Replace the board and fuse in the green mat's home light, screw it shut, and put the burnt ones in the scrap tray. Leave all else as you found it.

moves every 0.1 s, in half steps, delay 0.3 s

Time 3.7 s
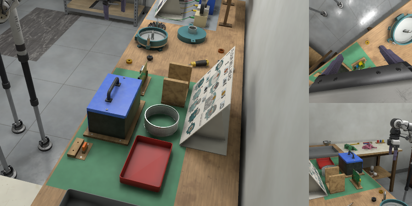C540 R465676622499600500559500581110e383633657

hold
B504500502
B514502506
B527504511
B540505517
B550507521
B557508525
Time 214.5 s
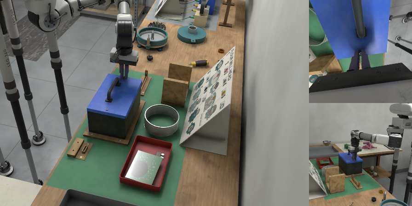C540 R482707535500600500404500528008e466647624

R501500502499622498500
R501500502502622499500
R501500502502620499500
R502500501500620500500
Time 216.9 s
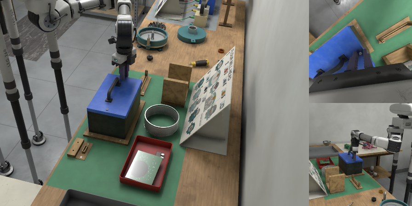C540 R482707535500600500545500589017e466653624

R500500500500380500500
R500500500498380501500e497490503
R500500500498380501500
R500500500500380500500
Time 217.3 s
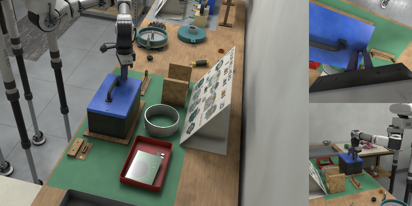C540 R482707535500600500459500591017e466649624

R500500500500380500500
R500500500500380500500
R500500500500380500500e498488501
R502498499500380500500
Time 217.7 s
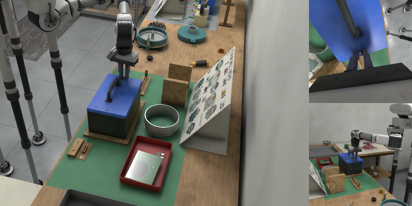C540 R482707535500600500403500525017e466646624

R500500500500382500500
R500500500500382500500
R500500500500380500500
R500500500500380500500
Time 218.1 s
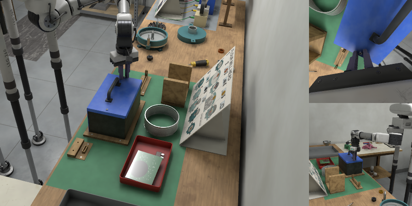C540 R482707535500600500420500441017e465643624

R500500500500380500500e496482501
R500500500500380500500
R500500500500380500500
R500500500500380500500
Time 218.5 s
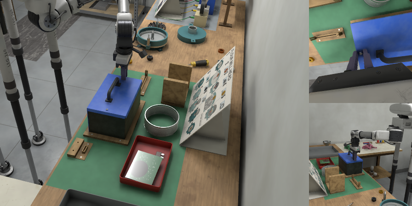C540 R482707535500600500495500400017e465637623

R500500500500388500500
R500500500500430500500
hold
hold
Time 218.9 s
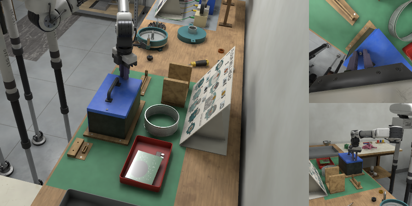C540 R482707535500600500575500434017e464632622

R500500500500500500500
hold
hold
R500500500500500500483
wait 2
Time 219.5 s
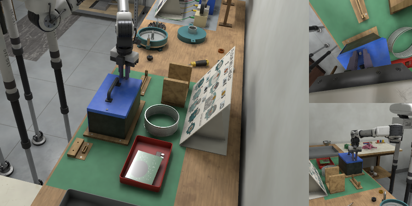C540 R482707535500600500592500460017e463630622

hold
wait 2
R500500500500508500500
R500500500500550500500e504520505
R500500500500594500500
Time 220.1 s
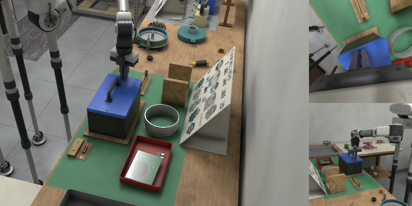C540 R482707535500600500592500460008e463630622

R500500500500616500500
R500500500500620500500
R500500500500620500500
R500500500500620500500
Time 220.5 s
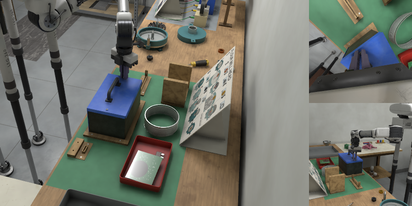C540 R482707535500600500572501430008e464633622

R500500500500620500500
R500500500500620500500
R500500500500620500500
R500500500500622500500
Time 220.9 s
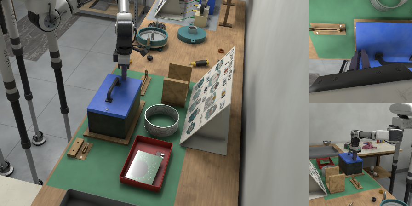C540 R482707535500600500491500400008e465638623

R500500500500622500500e503526503
R500500500500620500500
R500500500500620500500
R500500500500620500500
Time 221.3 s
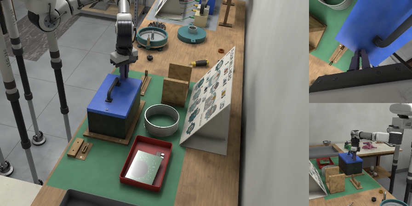C540 R482707535500600500416500445008e465642624

R501500502500620500500
R501500502500620500500
R500500500500620500500
R500500500500620500500
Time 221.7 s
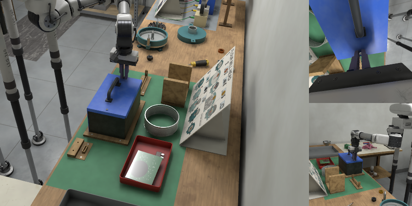C540 R482707535500600500405500531008e466647624

R500500500500620500500
R501500502500620500500
R501500502500620500500
R500500500499620498500
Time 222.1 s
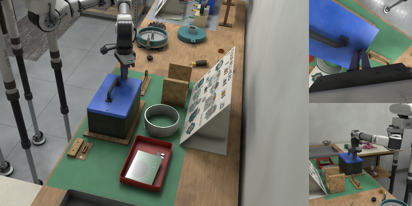C540 R482707535500600500465500594008e466650624

R500500500499620498500
R500500500500614500500
R501500502502572499500
hold
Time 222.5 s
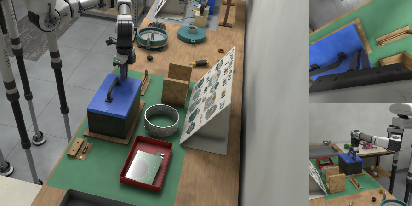C540 R482707535500600500551500586008e466652624

R500500500500504500500
hold
hold
R500500500500500500510
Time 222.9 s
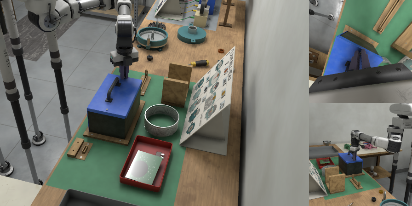C540 R482707535500600500588500548008e466653624

R500500500500500500509
hold
hold
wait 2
R500500500500490500500e501506498
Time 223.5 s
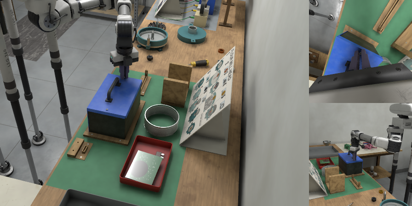C540 R482707535500600500588500547015e466654624

R500500500500450500500e500502500
R500498500500406500500
R501498502500384500500
R500498500500380500500
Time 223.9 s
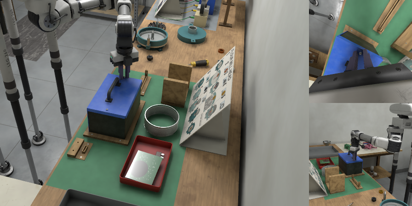C540 R482707535500600500587500550017e467654624

R500500500500380500500
R500500500500380500500e499492502
R500500500500380500500
R500500500500380500500
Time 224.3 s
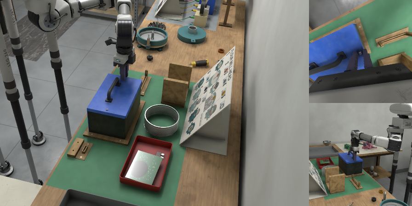C540 R482707535500600500527500596017e466651624

R500500500498380501500
R500500500498378501500
R500500500500378500500
R500500500500380500500e498488501
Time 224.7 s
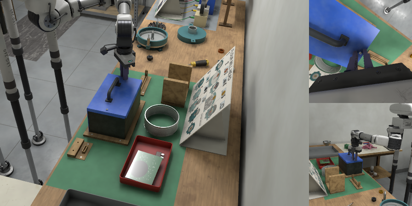C540 R482707535500600501442500581017e466649624

R500500500500380500500
R500500500500380500500
R500500500500380500500
R500500500498380501500
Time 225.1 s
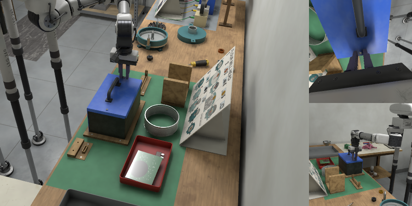C540 R482707535500600500400500505017e466645624

R500500500498380501500
R500500500500380500500e498482499
R500500500500380500500
R500500500500380500500
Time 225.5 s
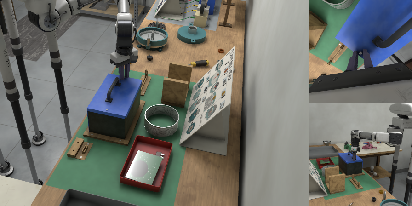C540 R482707535500600500434500425017e465641624

R500500500500380500500
R500500500500380500500
R500500500500380500500e496478495
R500500500500388500500
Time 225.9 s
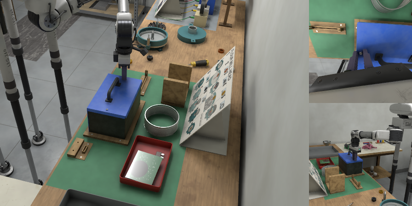C540 R482707535500600500517500401017e464636623

R500500500501428502500
hold
R500500500500496500500
hold
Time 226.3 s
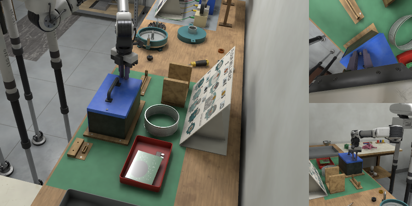C540 R482707535500600500586500449017e463631622

hold
R500500500500500500483
hold
hold
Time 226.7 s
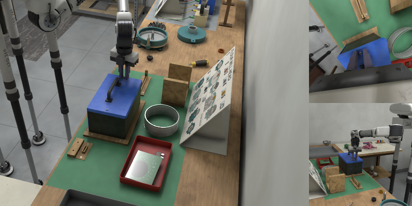C540 R482707535500600500592500460017e463630622

hold
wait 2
R500500500500510500500
R500500500500550500500
R500500500500594500500
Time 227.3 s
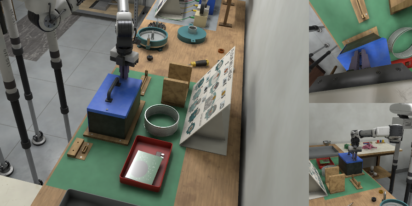C540 R482707535500600500592500460008e463630622

R500500500500616500500
R500500500500620500500
R500500500500620500500
R500500500500620500500
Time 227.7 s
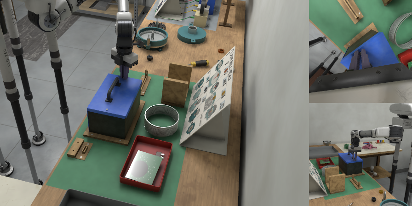C540 R482707535500600500572501430008e464632622

R500500500500620500500e504532507
R500500500500620500500
R500500500500620500500
R500500500500620500500
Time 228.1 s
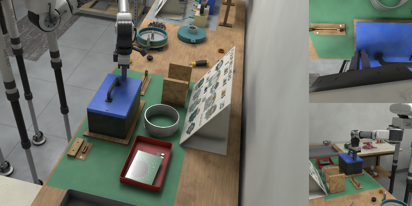C540 R482707535500600500491500400008e465637623

R500500500500620500500
R501500502500620500500
R501500502500620500500
R501500502500620500500
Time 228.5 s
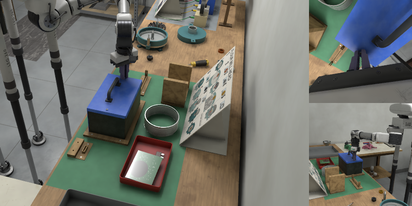C540 R482707535500600500417500445008e465643624

R501500502500620500500
R501500502500622500500
R501500502502622499500
R501500502502620499500
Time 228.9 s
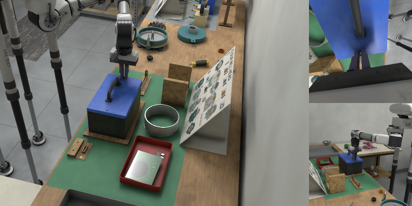C540 R482707535500600500405500530008e466646624

R501500502500620500500e502520499
R501500502500620500500
R501500502500620500500
R502500499501620498500
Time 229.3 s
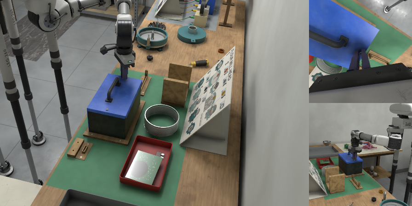C540 R482707535500600500465500594008e466649624

R502500499501620498500
R500500500500612500500
R500500500500570500500
R500500500500526500500
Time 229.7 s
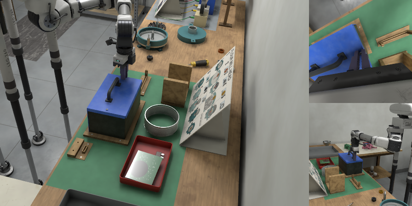C540 R482707535500600500551500586008e466653624

hold
hold
R500500500500500500510
R500500500500500500509
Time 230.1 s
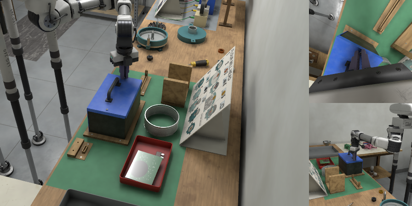C540 R482707535500600500588500548008e467654624

hold
hold
R500500500500492500500
R500500500500450500500
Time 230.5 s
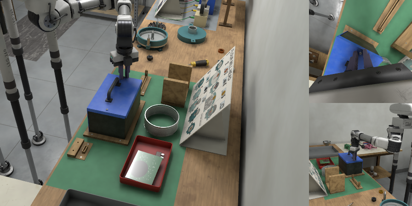C540 R482707535500600500588500548018e467654624

R500498500500406500500e500498500
R500498500500384500500
R500500500500380500500
R500500500500380500500
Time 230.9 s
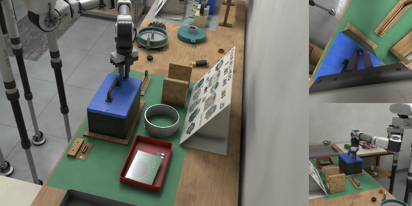C540 R482707535500600500573500568017e466653624

R500500500500380500500
R500500500500380500500
R500500500500380500500
R500498500498380501500
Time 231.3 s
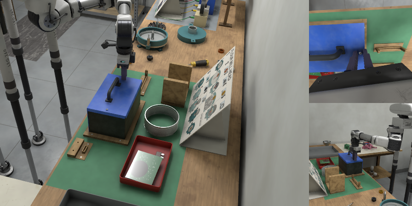C540 R482707535500600500494500600017e466651624

R500500500498380501500e497492503
R500500500500380500500
R500500500500380500500
R500500500500380500500
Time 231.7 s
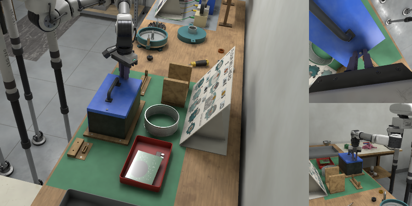C540 R482707535500600500418500557017e466647624

R500500500500380500500
R502500499500380500500
R500500500500380500500e498484499
R500500500500380500500
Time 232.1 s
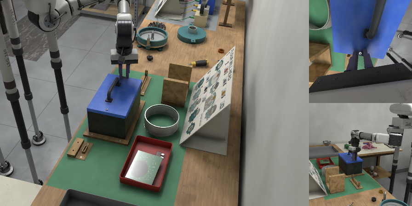C540 R482707535500600500404500472017e465644624

R500500500500380500500
R500500500500378500500
R500500500500380500500e496482501
R500500500500380500500
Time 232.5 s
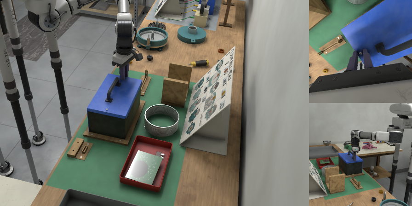C540 R482707535500600500461500408017e465640623

R500500500500380500500
R500500500500380500500
R500500500500388500500
R500500500500430500500
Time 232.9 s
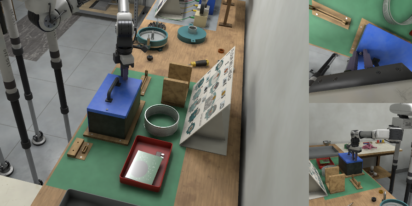C540 R482707535500600500548500412017e464635623

R500500500500474500500
hold
hold
R500500500500500500483
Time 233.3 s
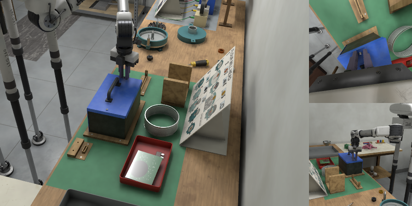C540 R482707535500600500591500459017e463630622

hold
hold
hold
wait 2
R500500500500508500500
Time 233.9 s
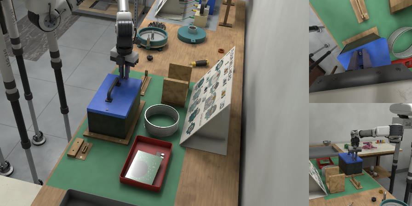C540 R482707535500600500592501460009e463629621

R500500500500550500500
R500500500500596500500e505528509
R500500500500616500500
R500500500500620500500
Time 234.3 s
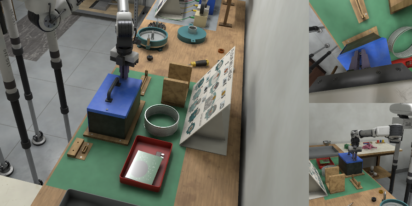C540 R482707535500600500591500458008e463630622

R500500500500620500500
R500500500500620500500
R500500500500620500500
R500500500500620500500
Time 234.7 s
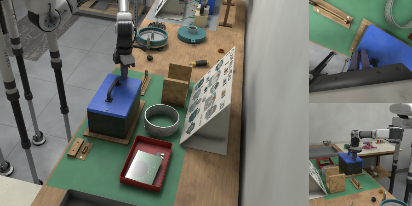C540 R482707535500600500534501406008e464635623

R500500500500620500500
R500500500500620500500e504530505
R500500500500620500500
R500500500500620500500
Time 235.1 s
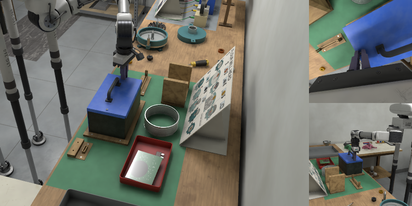C540 R482707535500600500448500414008e465640623

R501500502500622500500
R501500502500622500500
R501500502500620500500
R501500502500620500500
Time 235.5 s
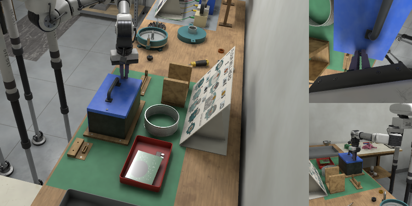C540 R482707535500600500401500487008e466645624

R501500502500620500500
R501500502500620500500
R501500502502620499500
R501500502501620498500
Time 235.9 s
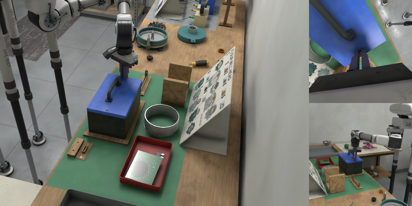C540 R482707535500600500428500570008e466648624

R501500502500620500500
R500500500500620500500
R500500500500620500500e502516499
R502500499499612498500
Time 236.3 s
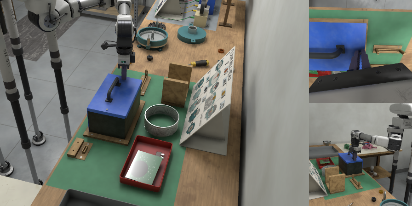C540 R482707535500600500509500600008e466651624

R500500500500570500500
R500500500500526500500
hold
hold
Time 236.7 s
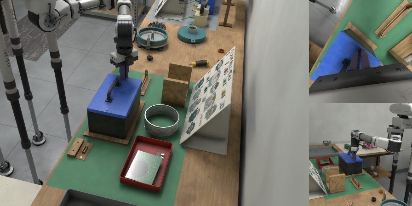C540 R482708535499600500582501557008e466654624

R500500500500500500510
R500500500500500500509
hold
hold
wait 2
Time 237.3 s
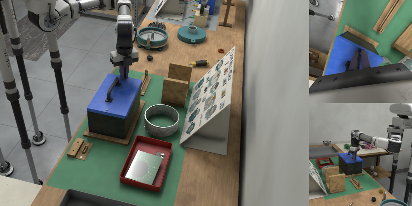C540 R482708535499600500588501547008e466654624

R500500500500492500500
R500498500500450500500
R500498500500406500500
R500500500500384500500e499490498
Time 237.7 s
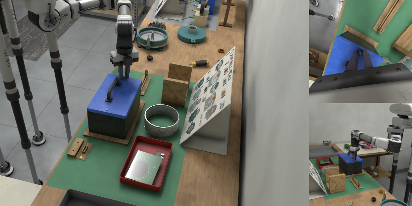C540 R482708535499600500588501547017e466654624

R500500500500380500500
R500500500500380500500
R501500502500380500500e499492498
R500500500500380500500
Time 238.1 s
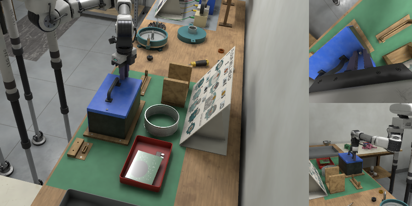C540 R482707535500600500548500588017e466652624

R500500500500380500500
R500500500500380500500
R500500500498378501500
R500500500498378501500
